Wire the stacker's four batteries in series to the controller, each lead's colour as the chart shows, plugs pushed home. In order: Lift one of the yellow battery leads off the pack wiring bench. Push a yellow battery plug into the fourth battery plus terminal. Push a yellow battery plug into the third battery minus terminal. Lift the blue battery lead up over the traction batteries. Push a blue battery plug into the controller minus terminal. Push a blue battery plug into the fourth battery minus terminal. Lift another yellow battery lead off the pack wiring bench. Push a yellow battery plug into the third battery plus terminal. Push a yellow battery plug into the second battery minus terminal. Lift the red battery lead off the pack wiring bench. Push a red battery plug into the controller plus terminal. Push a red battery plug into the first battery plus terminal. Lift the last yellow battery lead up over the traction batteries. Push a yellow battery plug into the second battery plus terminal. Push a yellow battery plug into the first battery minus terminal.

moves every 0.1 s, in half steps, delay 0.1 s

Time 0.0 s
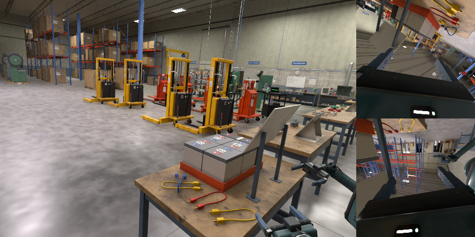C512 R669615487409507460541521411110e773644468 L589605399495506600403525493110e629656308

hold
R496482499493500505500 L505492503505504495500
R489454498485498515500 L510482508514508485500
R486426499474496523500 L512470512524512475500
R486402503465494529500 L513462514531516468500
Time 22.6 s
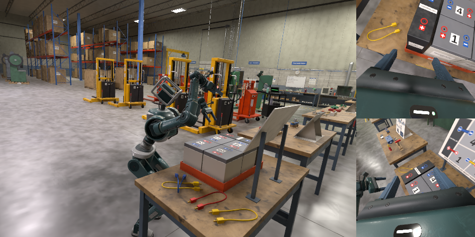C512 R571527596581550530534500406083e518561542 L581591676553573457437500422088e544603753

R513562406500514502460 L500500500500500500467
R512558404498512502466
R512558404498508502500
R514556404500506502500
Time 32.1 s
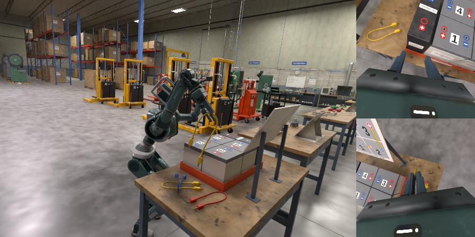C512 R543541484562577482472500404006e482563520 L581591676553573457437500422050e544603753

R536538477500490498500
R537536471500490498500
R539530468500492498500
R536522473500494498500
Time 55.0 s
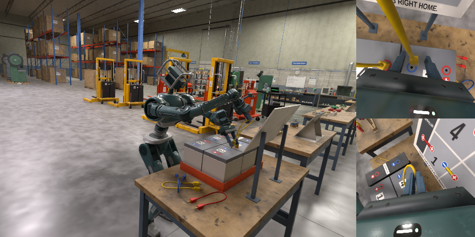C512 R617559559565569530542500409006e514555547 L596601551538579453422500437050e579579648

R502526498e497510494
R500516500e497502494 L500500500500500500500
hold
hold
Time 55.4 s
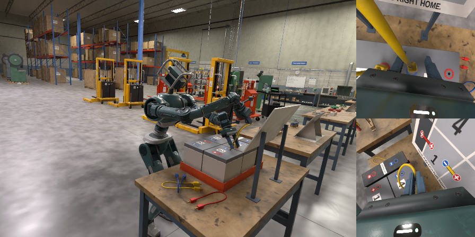C512 R618564558565569530542500409006e514557546 L598604550538580453422500437050e579580648

hold
L492498512500500500492
L486498521502500502500
L486500523
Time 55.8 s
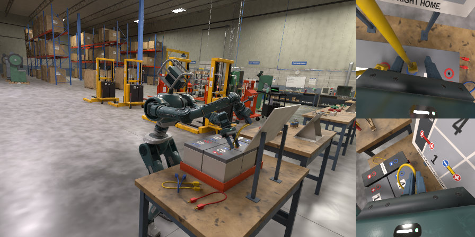C512 R618564558565570530542500409006e514557546 L597603550538580453422500437048e579580648

L489500518e511500514
hold
L499500504
hold
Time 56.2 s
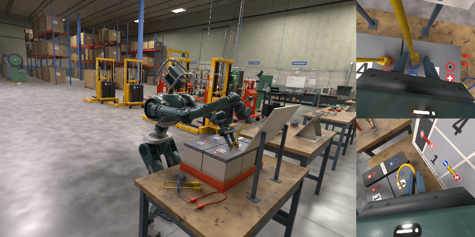C512 R618564559565569530542500409006e514556546 L595603554537580454422500437042e581581651

hold
R498500500 L500500500500500500460
R494502499 L500500500500500500460
R486504499 L500500498500500500464
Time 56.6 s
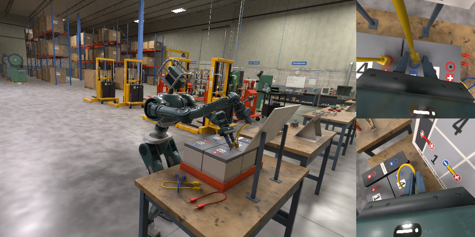C512 R618564559565569530542500409006e514557546 L595603554537581454422500437031e581581651

R479504498
R477504498 L500502500
R479506498 L500504500
R487504498
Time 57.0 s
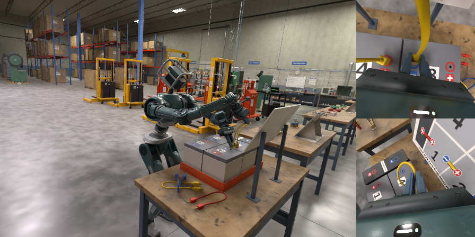C512 R614565558566569530542500409006e511559543 L594604554537581454422500437019e581581651

hold
hold
R486502503 L502496500
R472502505 L500492500498500498500
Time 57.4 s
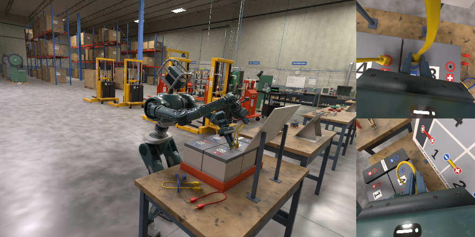C512 R612565558565569530542500409006e509559542 L594604554537581454422500437019e581581651

R466504504 L498490500493500493500
R467504506 L494494503488500490500
R469502506 L495496505486500490500
R469502506 L495498505488500492500
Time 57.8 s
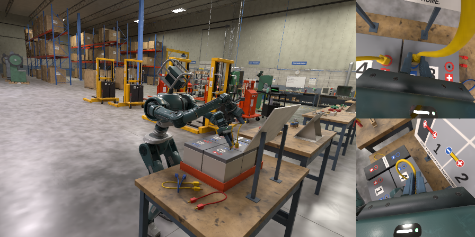C512 R605566559566569530542500409006e504562537 L594602555541576449422500437019e582582653

R467504506 L496500503493500495500
R466504504 L498504500
R466502504 L500512500
R471504506 L500516500500500500500
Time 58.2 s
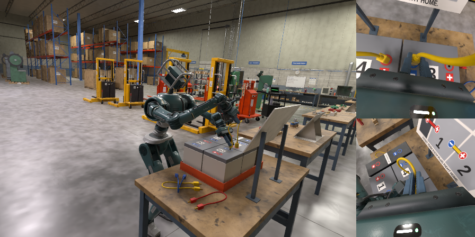C512 R598566560566569530542500409006e498564534 L593603555544572446422500437019e583585656

R482504503 L500512500
R494502501
L498504500
hold
hold
